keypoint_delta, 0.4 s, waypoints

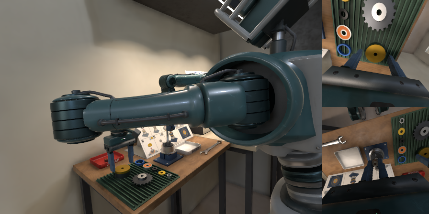R 33 190 723, 1 100 1, -69 1 -73, 16. L -168 293 605, 0 100 1, -68 1 -73, 73. Base. Camera 1227, -1 13 99, 100 6 0

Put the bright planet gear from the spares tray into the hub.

R496522505494500493506500505 L500500501500500499500500499 B499500500
